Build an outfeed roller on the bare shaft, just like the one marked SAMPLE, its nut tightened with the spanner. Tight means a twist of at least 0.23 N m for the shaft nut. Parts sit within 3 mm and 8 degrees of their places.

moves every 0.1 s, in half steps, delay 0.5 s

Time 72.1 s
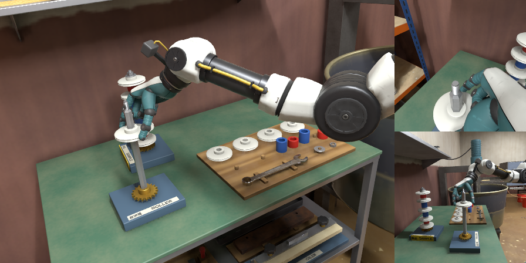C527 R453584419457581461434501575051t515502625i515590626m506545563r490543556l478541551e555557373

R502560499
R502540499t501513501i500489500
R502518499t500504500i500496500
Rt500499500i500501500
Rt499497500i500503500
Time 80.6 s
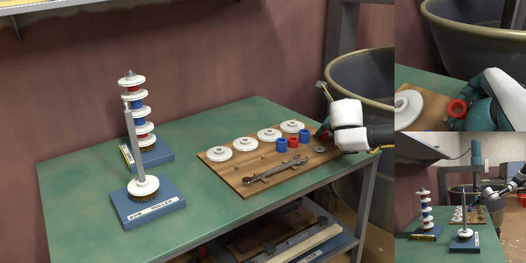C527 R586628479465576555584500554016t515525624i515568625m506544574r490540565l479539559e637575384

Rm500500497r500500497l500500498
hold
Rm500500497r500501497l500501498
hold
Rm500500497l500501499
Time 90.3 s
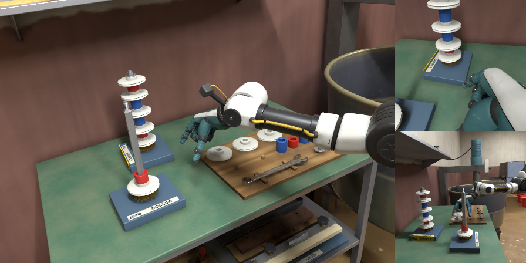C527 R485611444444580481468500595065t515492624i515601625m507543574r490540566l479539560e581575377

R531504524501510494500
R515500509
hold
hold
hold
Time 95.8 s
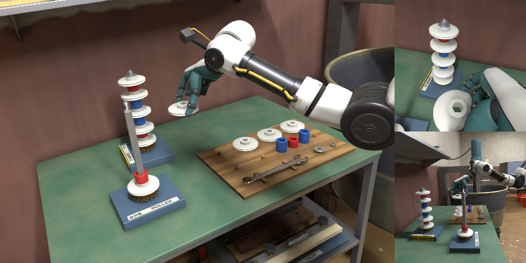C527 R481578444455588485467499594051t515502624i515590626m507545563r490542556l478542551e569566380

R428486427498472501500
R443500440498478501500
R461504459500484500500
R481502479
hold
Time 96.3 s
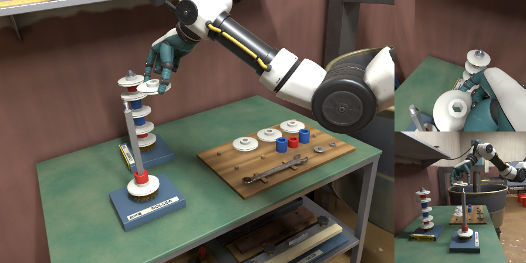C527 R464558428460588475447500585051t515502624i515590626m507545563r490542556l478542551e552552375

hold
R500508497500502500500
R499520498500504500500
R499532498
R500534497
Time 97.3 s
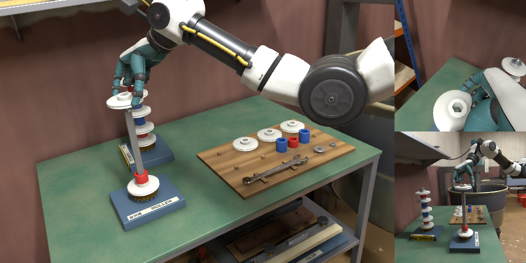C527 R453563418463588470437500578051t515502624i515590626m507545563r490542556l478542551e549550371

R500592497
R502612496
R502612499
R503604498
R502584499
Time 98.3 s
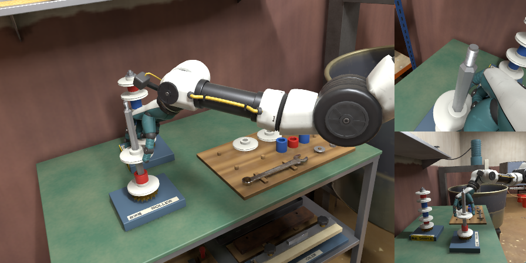C527 R453600418464588471437500578051t515502624i515590626m507545563r490542556l478542551e554558369

R503496498t500495500i500505500
Ri500506500m500499505r500499504l500499503
Ri500504500m500498507
Rm500498508r500499507l501498506
Rm500500506r500499505l500500504
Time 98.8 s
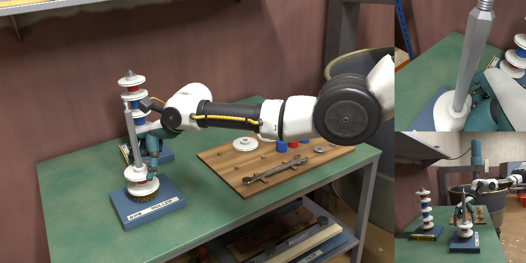C527 R453608418464588471437500578054t515500624i515592625m507545563r490542556l478541551e554557369

Rm500501504r500500504l500500503
Rm500501503r500500502l500500502
Rr500500502
hold
Rl500500501
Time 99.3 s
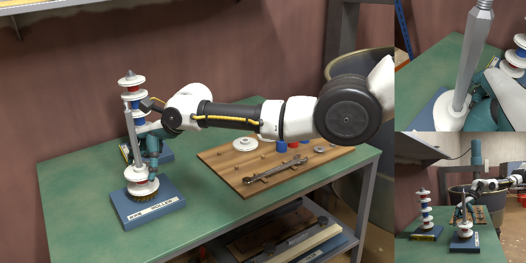C527 R454608418464588471437500578060t515496624i515598625m507542571r490540563l479540556e554557369

R507492502
R519482511
R534472524l501500501
R546464533l501499501
R560464542498498501500t500513500i500488500
R579472550
R598486555497498502500t500512500i500489500
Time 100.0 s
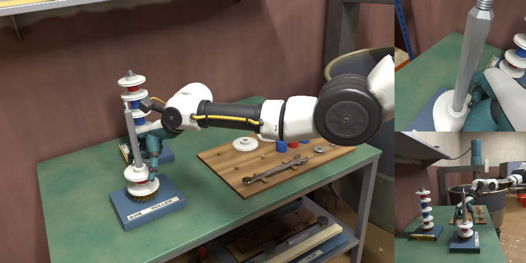C527 R454608419464588471437500578060t515496624i515598625m507543574r490540566l478540559e554558369

R606500555496498505500t500512500i500489500
R609512552495496506500t500503500i500497500
R609516549495496506500t500508500i500492500m500500498r500500499l500501498
R609516549494496505500t500503500i500496500m499500500r500500501l500501500
R609516549496496505500m500500501
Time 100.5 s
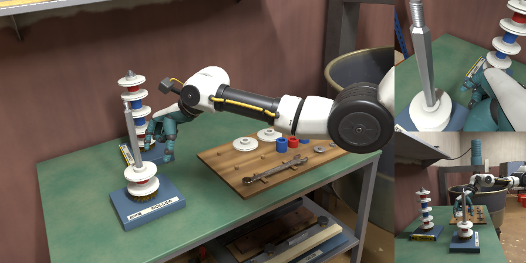C527 R466601427463588470437500578047t515505624i515588626m507543574r490540566l479539560e563565374

R609516552496496505500t500501500i500496500m500500501r500500501l500500501
R610516551495498506500t501509499i501490498m500500498r500500498l500500499
R610516551494498505500t500501500i500501500m499500500r500500499l500499500
R609516549494496505500m500500501
R608516551494496505500i499506501r500500501
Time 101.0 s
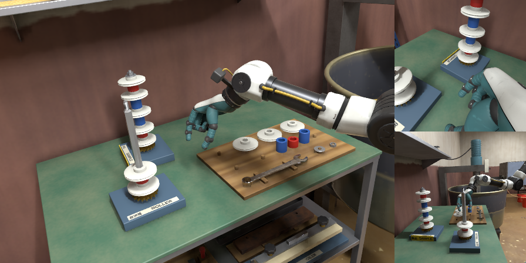C527 R494604441460585466435500576030t515516624i515577626m506543573r490540566l479540559e593574388

R609516552495498506500
R608516551495498506500
R609516549496496505500
R606516549495496504500
R600514547495498504500
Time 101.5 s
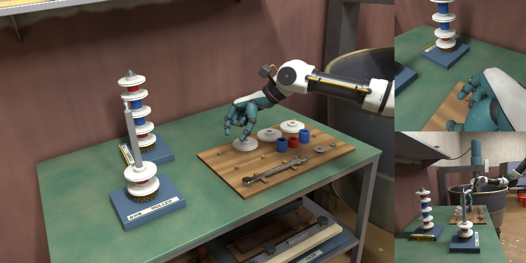C527 R520609454457582462433500574027t515518624i516576626m506543574r490540565l479539559e619568400

R582510538495498504500
R561506526495498504500
R535502513
hold
R502498499
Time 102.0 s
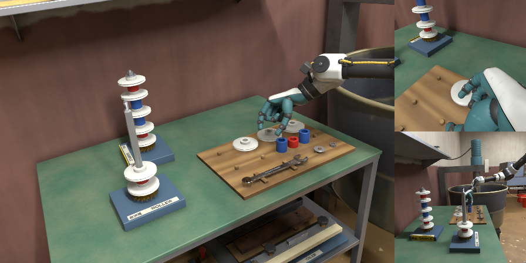C527 R546613466455578458431500573028t515517624i515577626m506543575r490540566l479539560e635554409

hold
hold
hold
R500496497
R497502492
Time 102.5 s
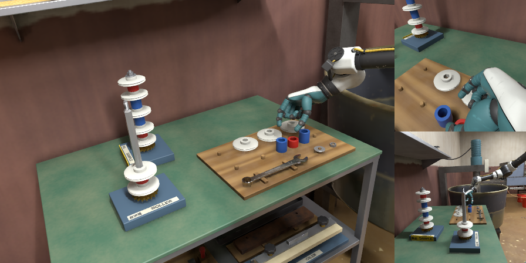C527 R557615472453576455431500572028t515517624i515577626m506543575r490540566l479539560e636551412

R489514486
R483528478
R476534473
R476536473
R479530476
R485520484
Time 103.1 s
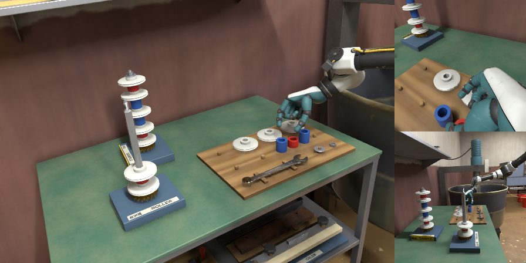C527 R556617471454576455431500572028t515517624i515577626m506543575r490540566l479539560e635552411

R493508491
hold
hold
Rt500513500i500487500
hold
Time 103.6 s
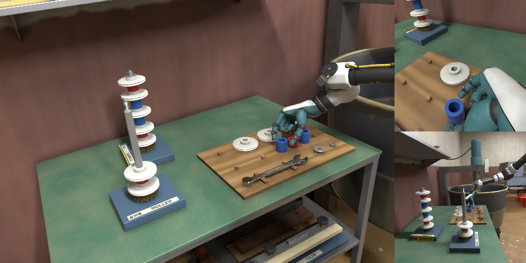C527 R551625466454576455431500572028t515517624i515577626m506543575r490540566l479539560e631558407

Rt500510500i500490500
Rt500505499i501494498m500500499r500500499
Rt501512497i502487496m500500497r500500497l500501498
Rt502518495i503482494l501500497
Rm500500497r500500497l501501497
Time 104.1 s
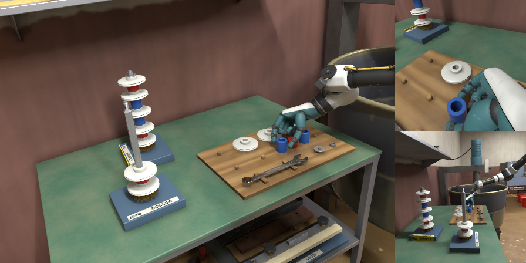C527 R551625466454576455431500572017t515525625i515569626m506543575r490540566l479539560e631559407

Rt501519495i502482495m500500497r500500497l501501497
Rm500500497
Rt502519495m500500497r500500497l500500498
Rm500500497r500500497l500500498
hold
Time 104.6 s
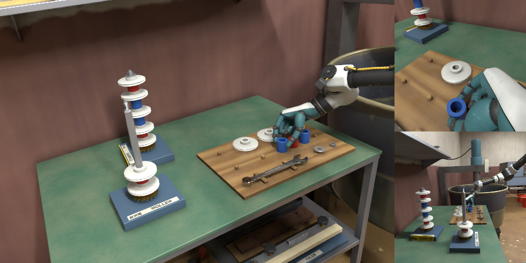C527 R551625466454576455431500572015t515526625i516567625m506544571r491540563l479539557e631559407

Rm500500497r499501497l500501498
hold
Rm500500497l500501498
hold
Rm500501498r500502499l500501499
hold
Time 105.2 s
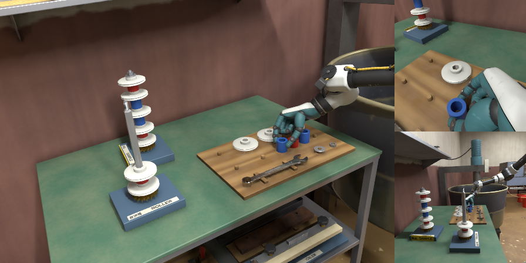C527 R551625466454576455431500572015t515526625i515568626m507544565r490541557l478541552e631559407

hold
Rt501509498i502491498
Rt500501500i500499500m500499501r500499500
Rt500498500i500502500
Rt500496500i500504500
Rt500490500i500509500m500500503r500499502l500499501
Rm500500506r500499506l501498505
Rt500495500i500505500m500500506l500499503
Rm500500506l501498505
Ri500499500m500500505r500500502l500499504
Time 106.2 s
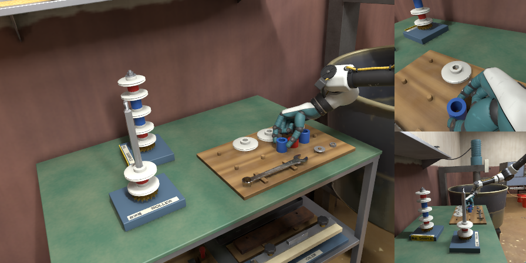C527 R551625466454576455431500572019t515524625i515570626m507544564r490541556l478542551e631559407

Rr500500502
Rr500500502
Rr500500502l501500502
Rr500500502
Rr500500502
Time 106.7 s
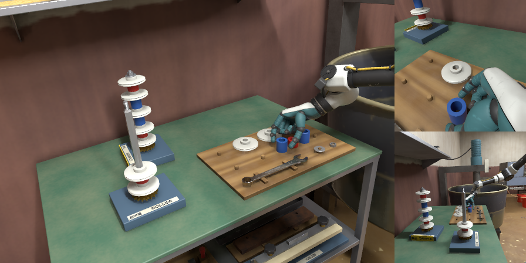C527 R551625466454576455431500572030t515516625i515578626m507543572r490540562l479539557e631559407

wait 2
R506484505
R514472512
R521460517
R522458518
R521460517
R518468514
R511478507
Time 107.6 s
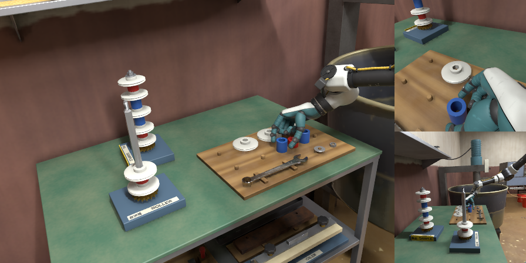C527 R552624466454576455431500572029t515516625i515577626m507543574r490540566l479539560e632557408

R504488502
hold
hold
R493508491
R485520484
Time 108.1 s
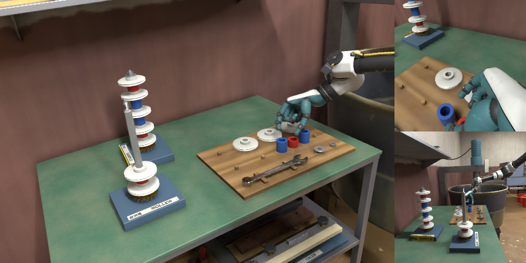C527 R556617470454577455431500572029t515516625i515577626m507543574r490540566l479539560e636552411

R476532476
R475534474
R478532474
R482526481
R490512487
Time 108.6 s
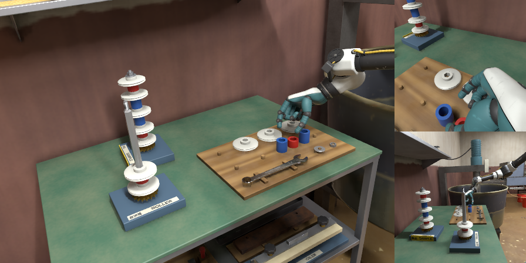C527 R556618470454576455431500572029t515516625i515577626m507543574r490540566l479539560e635553411

R495504494
hold
Rt500507500i500492500
Rt500513500i500486500
Rt500513500
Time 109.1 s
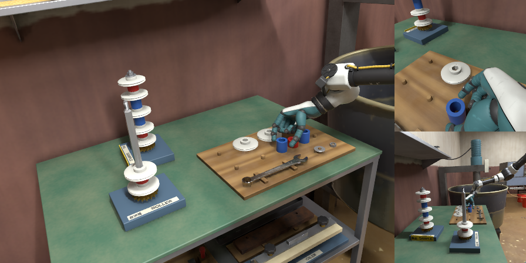C527 R551625465453576455431500572029t515516625i515577626m507543574r490540566l479539560e631559407

Rt500506499
Ri501493498l500500499
Rt501511497i502486496m500500498r500500498l500500498
Rt502518495i503481494m500500497r500500497l500500497
Rt502520494i503482494
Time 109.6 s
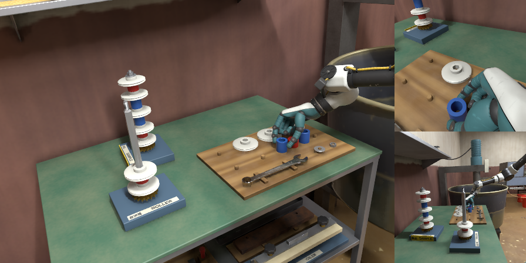C527 R551625465454576455431500572017t515524625i514568626m507543574r490540566l479539560e631559407

Rt502520494i503481494m500500497r500500497l501500497
Rt502519495m500500497r500500497
Rm500500497l501501498
Rm500500497r500500497l500500498
hold
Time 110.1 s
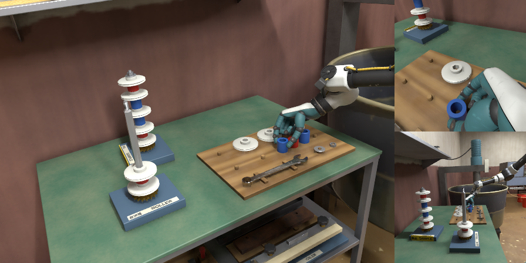C527 R551625465454576455431500572015t515525624i515566626m507544571r490540563l479539557e631559407

Rm500500497r500501497l500500498
hold
Rm500500497l500501498
Rm500501498r499501498
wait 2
Rm499501499r500502499l500501499
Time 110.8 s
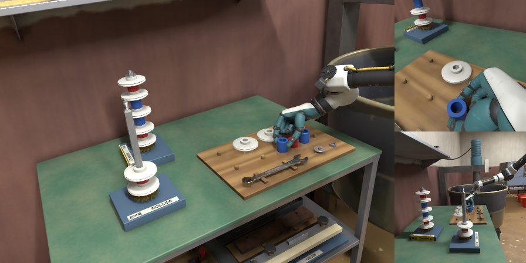C527 R551625465454576455431500572015t515525624i515566626m507544565r491541558l479540553e631559407

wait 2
Rt501510498i502490498r500499500
Rt500499500i500499500m501499501l500499501
Rt500498500i500502500
Rt500496500i500504500
Rt500491500i500512499m500500503r500499502l501500502
Rm499500506r500499506l501500503
Rt500496500i500506499m499499507l501499503
Rm499499507l500499505
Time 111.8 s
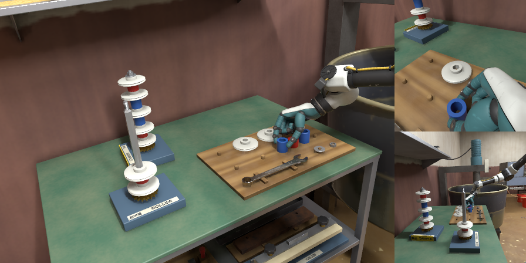C527 R551625465454576455431500572018t515523624i515567626m507545563r490542556l478541551e631559407

Rt500502500i500499500r500500502
Rm500500503r500500502l500499504
Rr500500502l500500502
Rm500500501r500500502
Rm500500501r500500502l501500501
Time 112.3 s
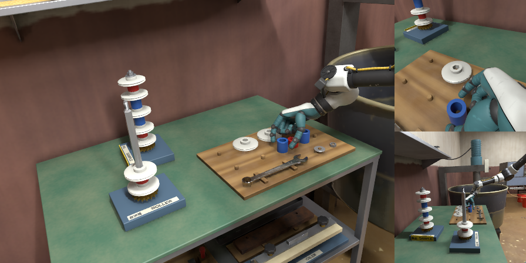C527 R551625465454576455431500572031t514515624i515578625m506544570r490541561l479540555e631559407

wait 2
R508484504
R514472512
R521460517
R522458518
R521460517
R518466514
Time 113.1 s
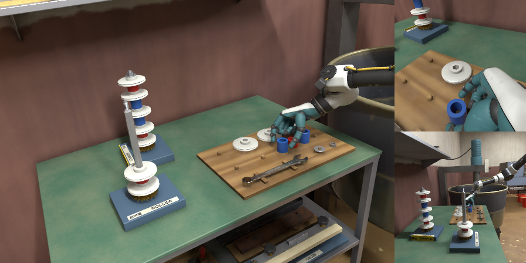C527 R551625465454576455431500572029t514517624i515577625m506543574r490541565l479539560e631558407

R511478507
hold
hold
R499496498
hold
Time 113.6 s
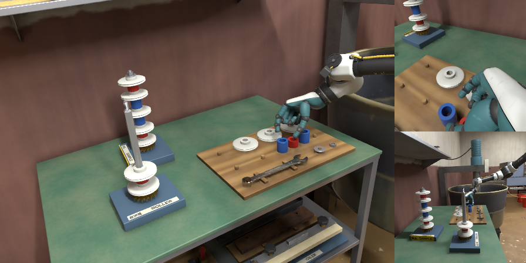C527 R556617470454576455431500572029t514517624i515577625m506543574r490541565l479539560e636552411

R495502494
R489514486
R483524478
R478532474
R478534474
R480530478
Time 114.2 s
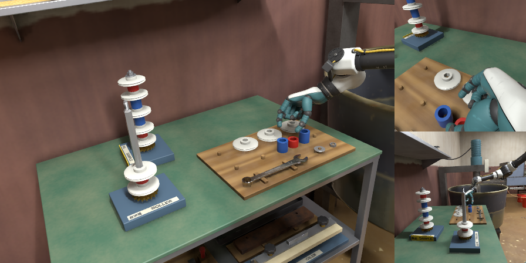C527 R557616471454576455431500572029t514517624i515577625m506543574r490541565l479539560e636551411

R487520483
R494508489
hold
R500496497
Rt500512500i500488500
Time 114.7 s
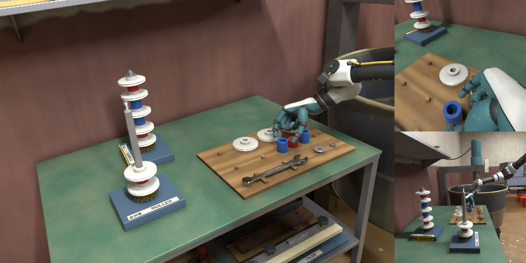C527 R552624466454576455431500572029t514517624i515577625m506543574r490541565l479539560e632557408

hold
Rt500512500i500488500
Rt501501499i501498499
Rt501507498i501492498m500500498r500500499l500500498
Rt502514496i502486496m500500497r500500497
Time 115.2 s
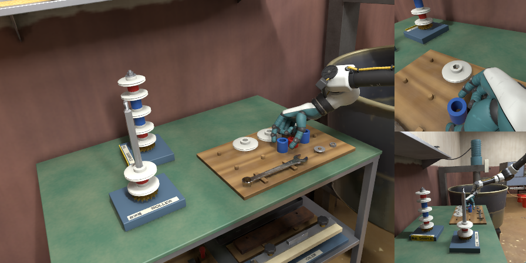C527 R551625465454576455431500572026t514519625i515575625m506543574r490541565l479539560e632558407

Rt502517496i502485496l501500497
Rt501518495i502484495m500500497r500500497
Rm500500497r500500497l501501497
Rm500500497
Rm500500497r500500497l500500498
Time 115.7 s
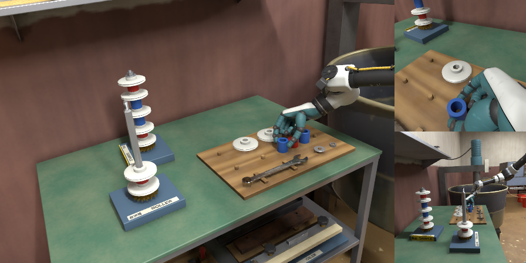C527 R551625465454576455431500572016t515525624i515568625m506543573r490541565l479539559e632558407

Ri503483496m500500497r500500497l500500498
hold
R500494497t502516496m500500497r500501498l500501498
R500478497
R498458497
R484438489i502483495m500501498r499501499l500501499
R467430480500502500500
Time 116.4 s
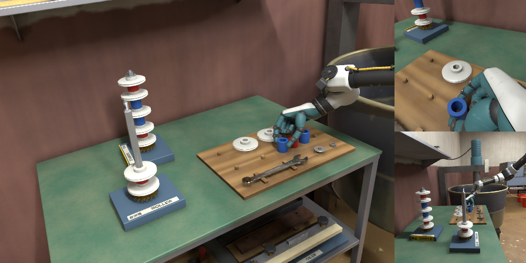C527 R551625465454576455431500572014t514527624i516568625m506543566r490541558l479540553e632558407

R445422469500504500500
R431414463r500501499l500501499
R420406458501504502500
R420406458500504500500
R419408457500506500500
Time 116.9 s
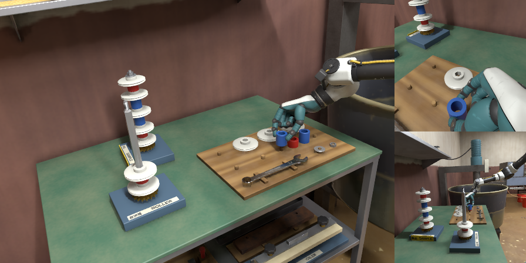C527 R549616464453577455431500572015t514526624i516568626m506544563r490542557l478541552e637555408

R419408457500506500500
R416410457
R414414455498504501500
R410418453498504501500t503516496m500501500
R408424453500506500500
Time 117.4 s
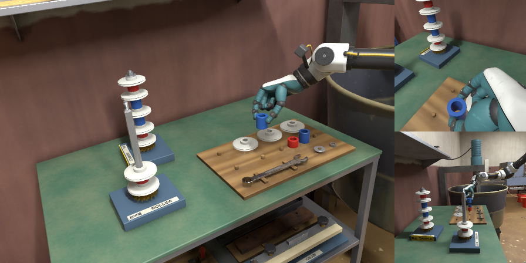C527 R531595455452577458434500575015t514526624i516568626m506545563r490543556l478542551e635556408

R404426451501506502500
R404434448500506500500
R401440448500506500500
R398446447502506499500
R396450444502506499500
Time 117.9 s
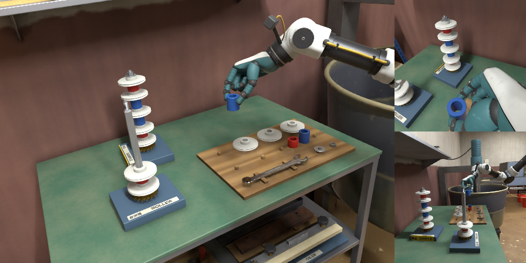C527 R510576445450576459437500578015t515526624i516568626m506545563r490543556l478542551e614566403

R395456442500506500500
R392462442501506502500
R393468444501506502500
R397472446501506502500
R405474449500506500500
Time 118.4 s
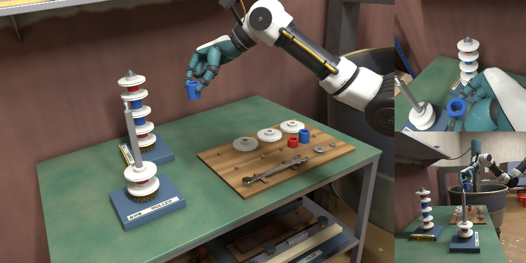C527 R486562433448577462441500581016t515526624i516568626m506545563r490543556l478542551e580568389

R425480459502506499500
R450486471
R477492483
hold
hold
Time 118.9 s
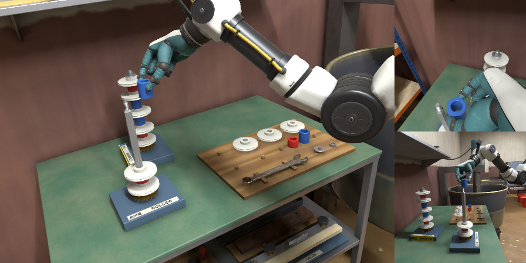C527 R460556421446576464445500583016t515526624i516568626m506545563r490543556l478542551e556558374

hold
R501508502
R502520506
R502532506
R503532500
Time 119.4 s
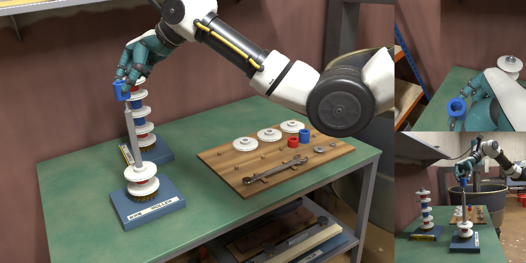C527 R454554417446577465446500584016t515526624i516568626m506545563r490543556l478542551e551554370

R502532496
R502532496
R500536497
R500540497
R500558497
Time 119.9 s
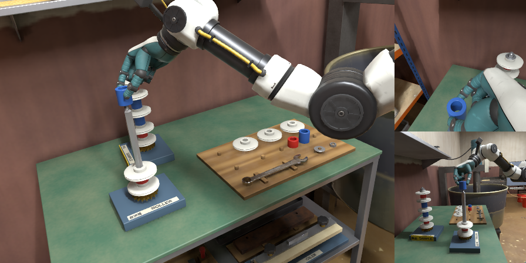C527 R454560419446577465446500584016t515526624i516568626m506545563r490543556l478542551e553556371

R502582499
R502600499
R502606499
R503596498
R503582498
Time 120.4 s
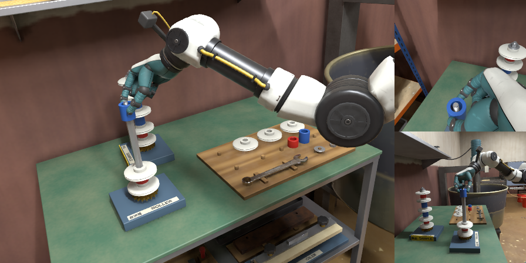C527 R454570418446577465446500584016t516526624i516567625m506545563r490543556l478542551e555559370

R502558499
R502540499t501513497i501488497
R502518499t500504499i500496499
R502506499t500499500i500501500
Rt500497500i500503500
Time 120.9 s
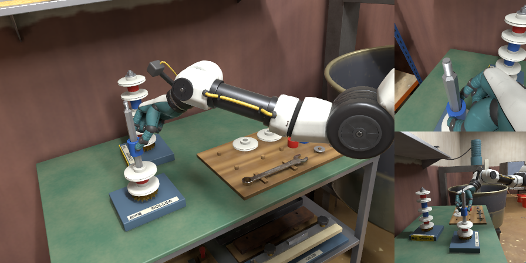C527 R454594419446577465446500584016t516526624i516567625m506545563r490543556l478542551e559564368

Rt500495500i501505500
Rt499495500i500506500m500499505r500500503l501498502
Ri499504500m500498507r500499504l501497504
Rt499499500m500498507r500498507l500499504
R501496494m500500506r500499504l500499503
